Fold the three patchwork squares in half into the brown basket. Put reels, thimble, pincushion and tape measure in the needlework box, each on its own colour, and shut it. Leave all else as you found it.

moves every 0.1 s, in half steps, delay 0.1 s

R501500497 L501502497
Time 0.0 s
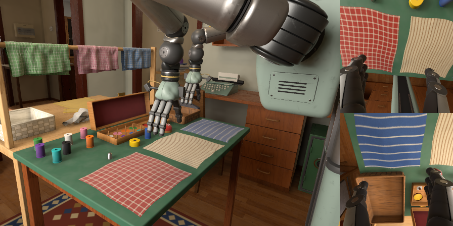C516 R531560543500600500447500415126t500425645i523574647m500574647r477574647e601465546 L499560432500600499553500585126t500576645i523426647m500426647r477426647e470459371

R506500487t500502500i500499500m500499500r500499500 L499502503t500498501i500501501m500501501r500501501
R513500470t500506502i500497501m500497501r500497501 L494502510t500494502i500503501m500503501r500503501
R521502449t500503500i500497500m500497500r500497500 L490502519t500497500i500504500m500504500r500504500
R528504428t500505502i500497501m500497501r500497501 L486504529t500495502i500503501m500503501r500503501
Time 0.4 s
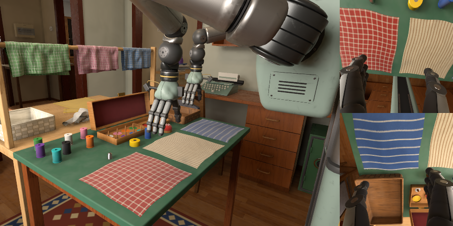C516 R533560537500600500447500415125t500428646i523571647m500571647r477571647e602466546 L497560435500600499553501585125t500572646i523429647m500429647r477429647e470459373

R533508416500502500500t500513504i500494502m500494502r500494502 L486508536t500487504i500506502m500506502r500506502
R530510416t500500499i500499499m500499499r500499499 L487510538500502500500t500500499i500501499m500501499r500501499
R525512416t500499498i500498499m500498499r500498499e486494496 L488512539t500501498i500502499m500502499r500502499
R523514415t500497497i500499498m500499498r500499498e479494496 L491514540t500503497
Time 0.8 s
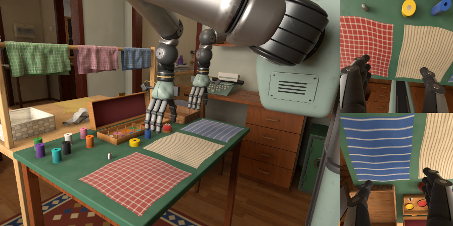C516 R538561522499600501446500416116t500434647i523567648m500567648r477567648e603466546 L495562442500600499554501584116t500567647i523433648m500433648r477433648e471460378

R520514419500502500500t500500498i500497499m500497499r500497499e471496494 L494516538503502501500t500500498i500503499m500503499r500503499
R517516421t500503499i500496500m500496500r500496500e463498491 L494516538t500497499i500504499m500504499r500504499
R512518424t500504499i500495500m500495500r500495500e455498489 L497516539t500494499
R510520425499502498500t500504500i500495500m500495500r500495500e446500487 L498518540500502500500t500496500i500505500m500505500r500505500
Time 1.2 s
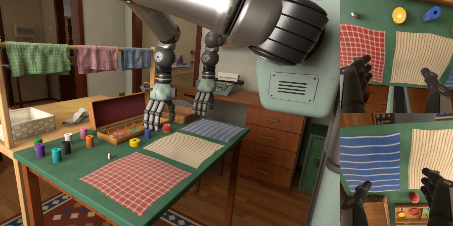C516 R542565505499600501445501416112t500434645i523564647m500564647r477564647e597465545 L493565451500600500554500584113t500567645i523436647m500436647r477436647e472462386

R505520428t500506500i500495500m500495500r500495500e444500486 L500520539t500494500i500505500m500505500r500505500
R500522428t500508500i500495500m500495500r500495500e435504480 L501522538t500493500i500506500m500506500r500506500
R498522429500502500500t500509500i500495500m500495500r500495500e433506476 L504522539t500491500i500505500m500505500r500505500
R493522432t500508500i500495500m500495500r500495500e434508474 L504522539500502500500t500492500i500505500m500505500r500505500
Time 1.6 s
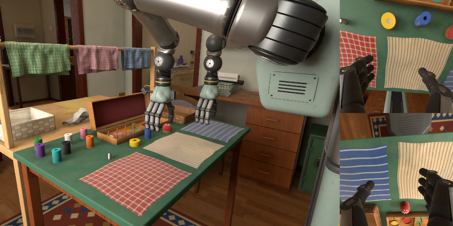C516 R543569489500600501445501417099t500441645i523558647m500558647r477558647e584466541 L493569460500600499555501583099t500559645i523442646m500442646r477442646e474465395

R490526432t500507500i500495500m500495500r500495500e428512468 L508526542t500493500i500505500m500505500r500505500
R490530432498502501500t500507500i500495500m500495500r500495500e431514464 L509530543503502501500t500494500i500506500m500506500r500506500
R487536434t500507500i500493500m500493500r500493500 L512536544503502501500t500494499i500508500m500508500r500508500
R485540435500502500500t500507500 L513538546500502500500t500494499i500506500m500506500r500506500
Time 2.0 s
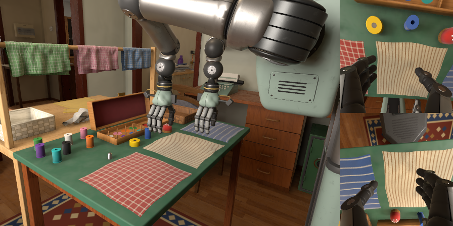C516 R540575475500600501443500418085t500449645i523552647m500552647r477552647e568469534 L494575470500600500557500583085t500552645i523448646m500448646r477448646e477469404

R482542437500502500500t500506500i500493500m500493500r500493500 L515540547500502500500t500493500i500505500m500505500r500505500
R482544437500502500500t500506500 L518546547501504502500t500494500i500505500m500505500r500505500
R482540446500502500500t500506500i500495500m500495500r500495500 L517542541t500493500i500505500m500505500r500505500
R483532459t500506500i500495500m500495500r500495500 L514532531t500494500i500505500m500505500r500505500
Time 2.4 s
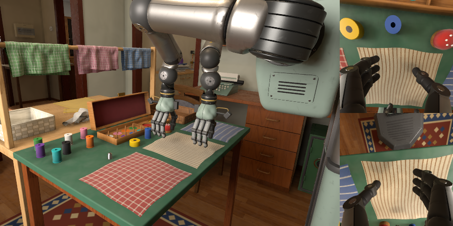C516 R536585460500600501442501419070t500456645i523544647m500544647r477544647e550478521 L498585481500600499559501581070t500544645i523456646m500456646r477456646e485478417

R489520474498502501500t500500499i500495500m500495500r500495500 L508518518t500499500i500505500m500505500r500505500
Rt500501500i500496500m500496500r500496500 Lt500498500i500505500m500505500r500505500
Rt500503500i500499500m500499500r500499500 L502502499t500495500i500503500m500503500r500503500
Rt500512499i500495500m500495500r500495500 Lt500485498i500506500m500506500r500506500
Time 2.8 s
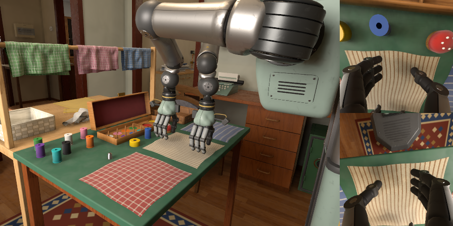C516 R534587457500600500441500419064t500458645i523540647m500540647r477540647e547481519 L499587484500600499558501581063t500542645i523461646m500461646r477461646e486480420

Rt500501500i500499500m500499500r500499500 Lt500499500i500501500m500501500r500501500
R500502500t500507499i500495500m500495500r500495500
Rt500496500i500501500m500501500r500501500
Ri500501500m500501500r500501500
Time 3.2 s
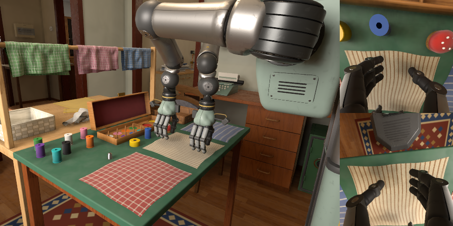C516 R534587457500600500441500419054t500464645i523536647m500536647r477536647e548481519 L499587484500600499558501581057t500537645i523463646m500463646r477463646e486480420

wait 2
Rt500499500
L501502497
hold
R501506497 L502504496
R501510497 L502508496
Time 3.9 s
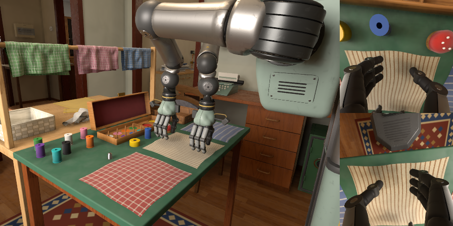C516 R534587457500600500441500419059t500461645i523538647m500538647r477538647e548481519 L499588484500600499558501581059t500539645i523463646m500463646r477463646e486480420

R501514497 L501514497
R501516497 L501516497
R501516497 L501516497
R502516499 L501516497
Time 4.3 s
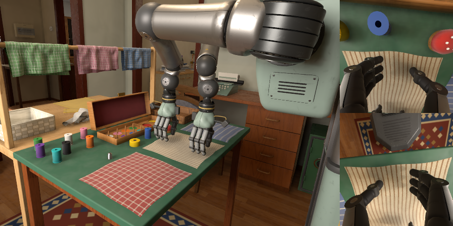C516 R534590457500600500441500419059t500461645i523538647m500538647r477538647e547483519 L499590483500600499558501581059t500539645i523463646m500463646r477463646e486482420

R502514499e497500495 L501514497
R501510497 L501510497
R501510497 L502506499
R502510499502500499500
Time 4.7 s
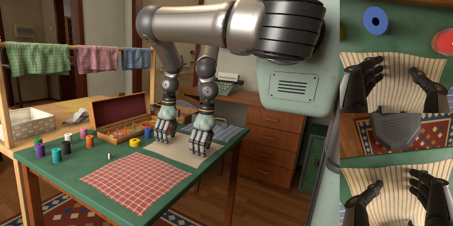C516 R534591457499600500441499419059t500461645i523537646m500537646r477537646e547483519 L499592483500600499559501581059t500539645i523463646m500463646r477463646e486483420

hold
Ri500502501m500502501r500502501
hold
L501504497
R502508499 L501506497
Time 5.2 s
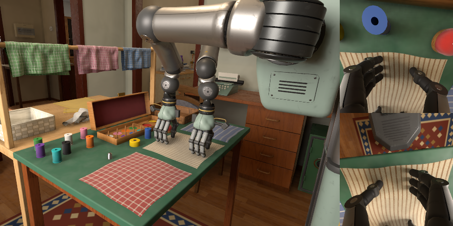C516 R534591457499600499441499419059t500460645i523537646m500537646r477537646e547484519 L499593483500600499558501581059t500539645i523462646m500462646r477462646e486483421

Rm500503501
Ri500503501r500502501 L501508497i500500501
Rm500503500
Rr500503500
R501508497 Lr500499501
hold
Rt500502500i500499500m500499500r500499500 Lt500498500i500502500m500502500r500501500
Rt500505500i500498500m500498500r500498500 Lt500495500r500502500
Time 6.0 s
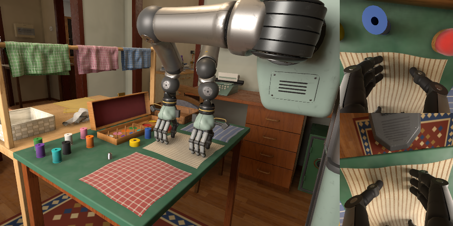C516 R534591457499600499441499419060t500460645i523537647m500539647r477538646e547484519 L499593483499600499558501581059t500539645i523462647m500462646r477462647e487483421

Rt500512499i500494500m500494500r500494500 Lt500489498i500506499m500506499r500506499
Rt500518497i500490499m500490499r500491499 Lt500482497i500509499m500508499r500509499
Rt500520495i500488498m500488498r500488498 Lt500480496i500512499m500510499r500512499
Rt500513497i500489499m500489499r500489499 L503508501t500484496i500512499m500509499r500512499
